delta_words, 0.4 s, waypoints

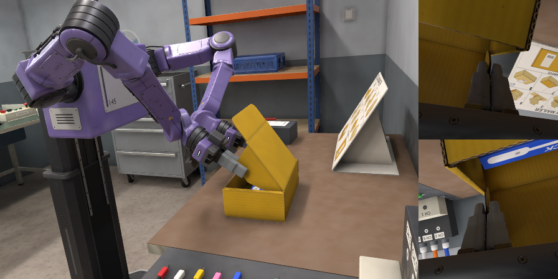R 54 317 819, 77 55 -34, 44 -5 90, 6. L 136 333 1011, 86 42 -30, 30 5 95, 6. Base. Camera 443, -3 27 96, 100 9 0

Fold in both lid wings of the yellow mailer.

R down 1 away 1 tipaway 0 open 59 L right 1 tipaway 0 close 6 B499500500
